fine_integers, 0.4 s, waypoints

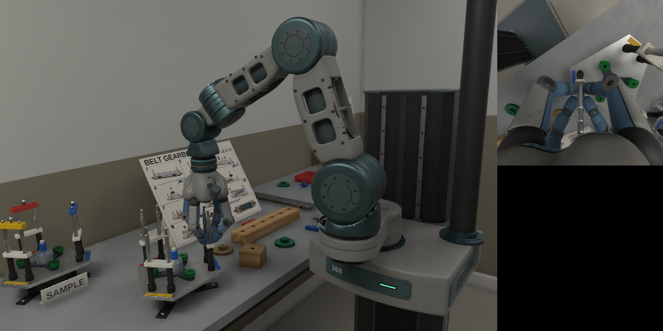R 282 -296 138, 0 -1 -100, 28 -96 1, 17, tips 0 -18 154, 19 0 155, 0 19 155, -18 0 155. Base. Camera 850 355 492, -72 -65 -22, -66 75 -4
28164,-29596,13806,31024,4388,-41,1743,0,-1792,15417,1859,0,15538,0,1851,15532,-1786,0,15481,0,0,0

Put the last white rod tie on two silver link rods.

28014,-29729,14206,31183,4201,-12,4112,0,-3130,15751,3158,0,15762,0,3162,15763,-3203,0,15728,11,0,-7
